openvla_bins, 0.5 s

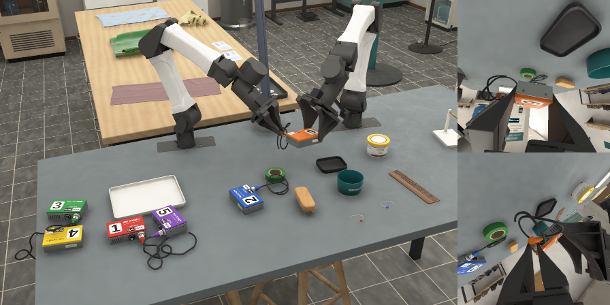R 156 -64 1496, 70 71 -7, 71 -68 19, 11. L 260 -55 1483, -53 85 3, 52 35 -77, 60. Camera 831, -4 -86 -51

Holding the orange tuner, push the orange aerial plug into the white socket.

129 130 127 129 127 129 5 129 128 128 127 127 127 169
